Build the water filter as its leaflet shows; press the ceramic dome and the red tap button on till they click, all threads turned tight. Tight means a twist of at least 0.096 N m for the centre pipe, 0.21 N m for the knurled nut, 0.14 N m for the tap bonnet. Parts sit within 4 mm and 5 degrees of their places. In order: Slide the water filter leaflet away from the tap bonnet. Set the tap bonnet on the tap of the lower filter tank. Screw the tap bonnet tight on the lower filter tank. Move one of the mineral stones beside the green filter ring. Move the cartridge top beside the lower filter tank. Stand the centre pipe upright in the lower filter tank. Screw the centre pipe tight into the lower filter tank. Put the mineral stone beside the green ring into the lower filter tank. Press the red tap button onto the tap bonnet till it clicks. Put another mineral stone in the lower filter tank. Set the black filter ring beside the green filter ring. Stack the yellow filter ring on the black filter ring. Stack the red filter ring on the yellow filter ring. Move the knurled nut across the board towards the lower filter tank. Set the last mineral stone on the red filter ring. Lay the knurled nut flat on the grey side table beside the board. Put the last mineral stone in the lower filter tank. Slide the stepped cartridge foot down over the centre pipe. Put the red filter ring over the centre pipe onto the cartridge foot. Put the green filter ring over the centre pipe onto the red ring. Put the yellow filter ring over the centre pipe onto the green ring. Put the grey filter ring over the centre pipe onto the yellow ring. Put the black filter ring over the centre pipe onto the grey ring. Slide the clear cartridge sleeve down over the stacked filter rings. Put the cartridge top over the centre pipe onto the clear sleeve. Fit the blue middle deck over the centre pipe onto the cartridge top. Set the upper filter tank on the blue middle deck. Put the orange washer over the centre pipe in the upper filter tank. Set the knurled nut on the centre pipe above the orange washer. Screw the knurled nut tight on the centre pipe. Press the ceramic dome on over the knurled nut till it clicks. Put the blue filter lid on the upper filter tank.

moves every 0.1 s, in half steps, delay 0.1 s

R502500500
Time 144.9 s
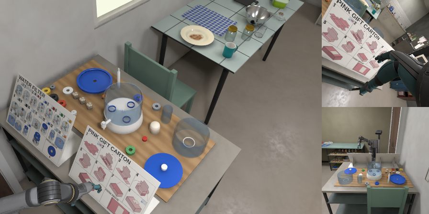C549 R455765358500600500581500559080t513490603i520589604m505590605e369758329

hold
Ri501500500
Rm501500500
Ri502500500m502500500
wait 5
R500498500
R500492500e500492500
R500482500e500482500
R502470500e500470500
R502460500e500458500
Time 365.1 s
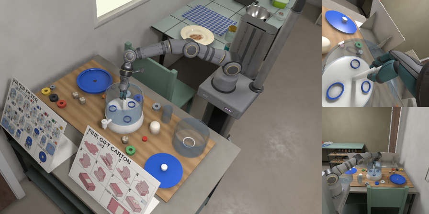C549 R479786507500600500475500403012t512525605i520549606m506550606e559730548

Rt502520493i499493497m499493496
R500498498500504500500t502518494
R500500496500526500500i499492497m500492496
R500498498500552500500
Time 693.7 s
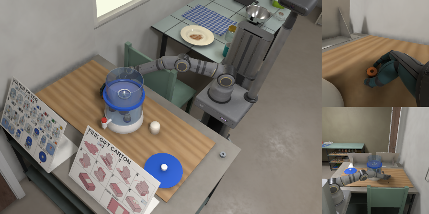C549 R447829545471569434408500540028t513510605i513564605m505537562e557766562

Rt500503500i500495500m500500501
Rt500505500i500495500m500500501
Ri500496500
Rt500504500i500495500
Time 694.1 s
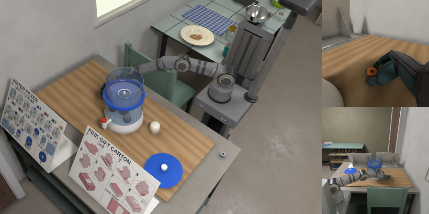C549 R447829545471569434408500540021t513514604i513560605m505536563e557766562

Rt500504500i500495500
Rt500505500i500496500
Rt500502500
Rt500503499i501496499m500500499
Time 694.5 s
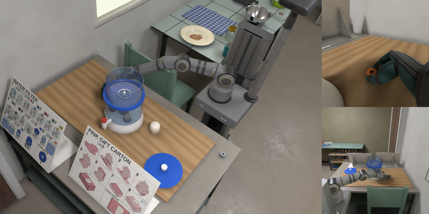C549 R447829545471569434408500540015t513519605i513556606m505537563e557766562

Rt500505499i501494498m500500497
Rt500506499i501493498
Rt500507499i500494499m500500497
Rm500500497
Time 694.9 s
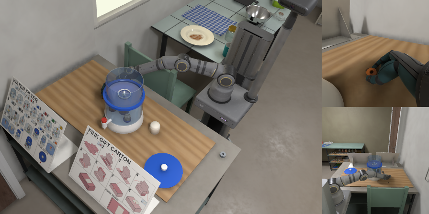C549 R447829545471569434408500540014t513518604i513554605m505537560e557766562

hold
hold
R500492498m500500498
R502484500
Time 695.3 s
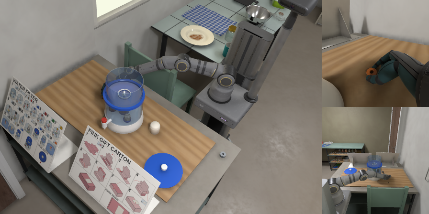C549 R447829545471569434408500540014t513519605i513555606m505537558e557766562

R508478501504496500500
R517478506506490497500
R531478510510480497500
R546478517515472494500
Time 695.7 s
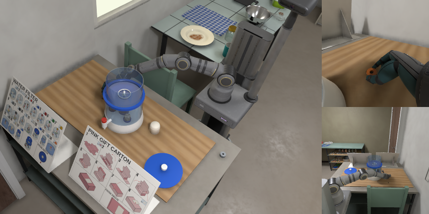C549 R449826546473571434407500538014t513519605i513555606m505537556e557763562

R558478517519466494500
R567482518521462493500
R570488514522460495500
R572494512522460495500
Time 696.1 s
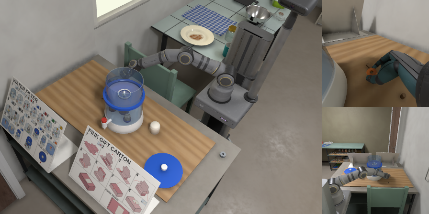C549 R458823548487578438402500521014t513519605i513555606m505537556e559755565

R573498507522460497500
R573504503522460497500
R570508500522462499500
R564514496520464500500
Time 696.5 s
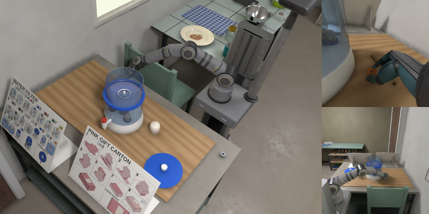C549 R469824550500585447400500500014t513519605i513555606m505537556e563748568

R552516496516472500500
R538516496510480501500
R522510495506488501500
hold
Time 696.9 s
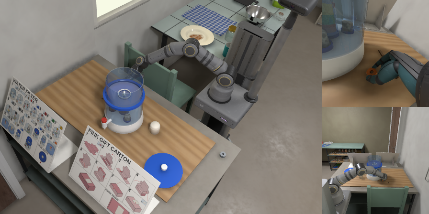C549 R478826550507589454401500485014t513519605i513555606m505537556e565744569

hold
hold
R500500500
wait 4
R500500500
hold
hold
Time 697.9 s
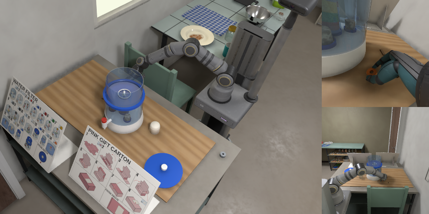C549 R478827550508589455401500483014t513519605i513555606m505537556e565744569

R500506500
R500512498
R500518498
R500518498
hold
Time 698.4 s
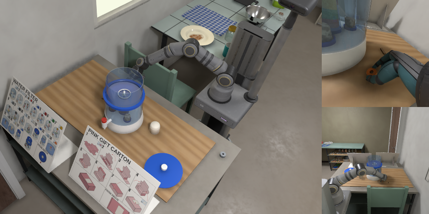C549 R478829550508589455401500483014t513519605i513555606m505537556e565745569

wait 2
Rt500504499i501495499
R500502500500502500500t500501500i500498500
Rt500499500i500501500
R500498498t500499500i500502500
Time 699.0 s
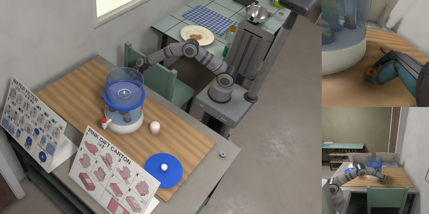C549 R478829550507589455401500484015t513518605i513554606m505537556e565745570

R500484498502498500500t500498500i500503500
R500470498506492501500t500498500i500503500
R500464496519482504500t500495500i500507500m500500501
R499468494533472508500i500508500m500500502
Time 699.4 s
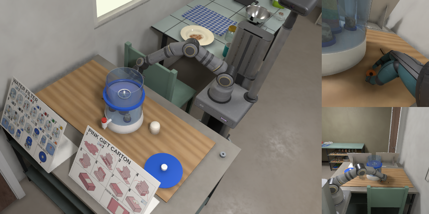C549 R478827550508590457402500482018t513516605i513558606m505537556e565744569

R501480494544464513500t500498500m500500505
R501488492550458516500
R503494494549460518500t500501500m500500504
R503496494543462519500
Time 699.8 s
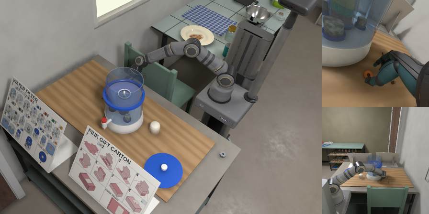C549 R478824550508598479407500464025t513513605i513565606m505537561e566741565

R504498496534470516500i500499500
R502498496524476513500
R500498498515486508500
hold
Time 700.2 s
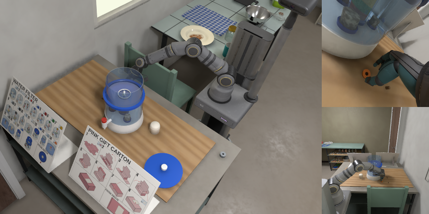C549 R479824550502600497413500450024t513514605i513565606m505537562e566738562

hold
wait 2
Rt500497500i500504500
Rt499490501i499512501
Rt500482500i500519499
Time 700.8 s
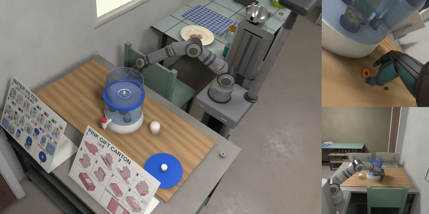C549 R478824550500600500415500448025t513514605i513565606m505537562e567737561

Rt500480499i500519498
Rt500485498i500513498
hold
Rt500497499
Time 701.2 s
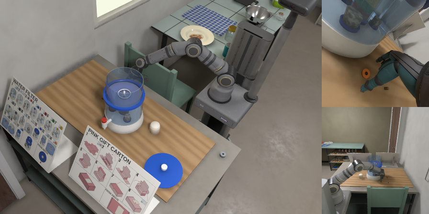C549 R478824550500600500415500448054t513495605i513585605m505537562e567737561

hold
R502502498t500502501i500497501
R502510498t500507501i500492499
R502520500t500511498i500488493
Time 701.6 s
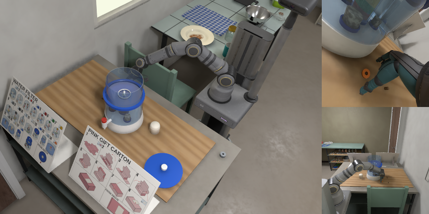C549 R479824550500600500415500448058t513491604i512586605m505537562e567737561

R502532500t500511494i500489489
R502538500i500490488
R502542500t501504495i501491493
R500540500t497498492i500497496
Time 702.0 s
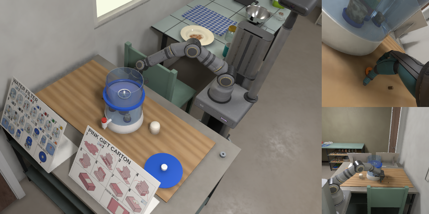C549 R479829550500600500415500448032t516508604i513569594m505537562e566739562

R500532498i500498499
Rt499502488i500498499
Rt501510493i500498500
Rt501507496
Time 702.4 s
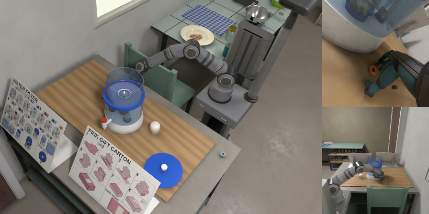C549 R479832550500600501415501448033t512505593i513565591m505537562e564742563

Rt501506498
hold
Ri500499500
Rt500504500i500496500m500500498
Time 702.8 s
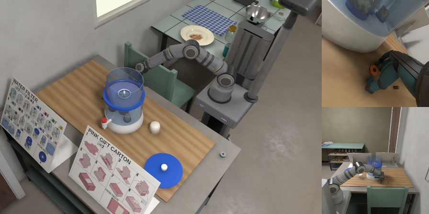C549 R479833550500600500415500448026t513512590i513564591m505537562e564742563

Rt500504500m500500497
R502502500
Rt501503500i501497500m500500497
hold
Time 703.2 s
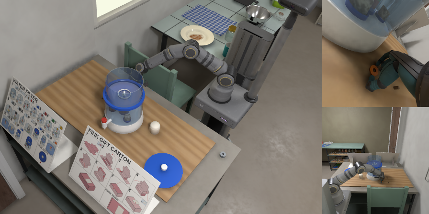C549 R479833550500600500415500448020t513516590i514561591m505537559e564742563

Rt501503500i501497500m500500497
Rt500503499i500497499
Rt500503499m500500497
Rt500503500i500497500
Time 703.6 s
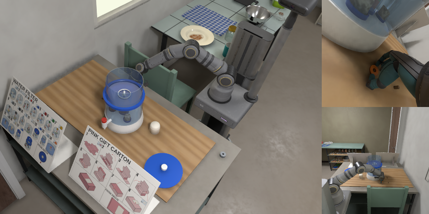C549 R479833550500600500415500448015t513519590i515558590m505537556e564742563

R500494498m500501498
R500488498i500497500
R500476498t501503499i501497499
R500462498t501503499i501496499
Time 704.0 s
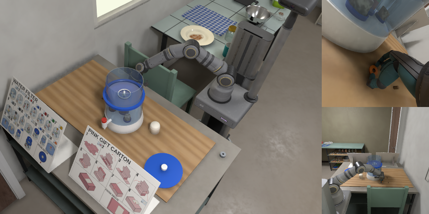C549 R479833550500600500415500448013t513521590i514556591m505538554e564742563

R500444498t501504499
R500428496
R500410496t500503499i500496499
R499396494
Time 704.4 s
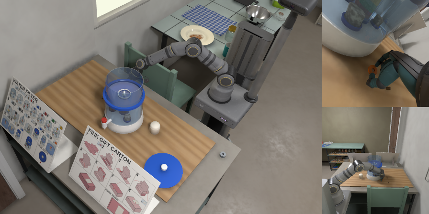C549 R479824549500600500415500448013t514521591i515556591m505538554e566738562

R499378492
R501366490
R501358490
R501354490
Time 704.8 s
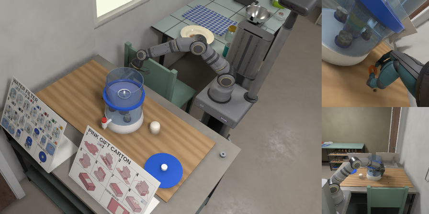C549 R479806548500600500415500448013t514521591i514556591m505538554e571730558

R500354486
R500352482
R499354478
R499354474
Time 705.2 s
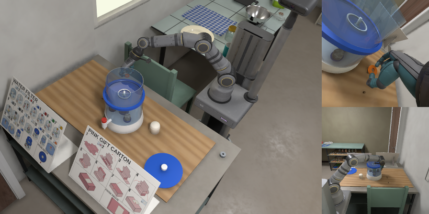C549 R479783546500600500415500448013t514521591i514556591m505538554e576725555

R500358468
R499362458
R500386432
R501418403
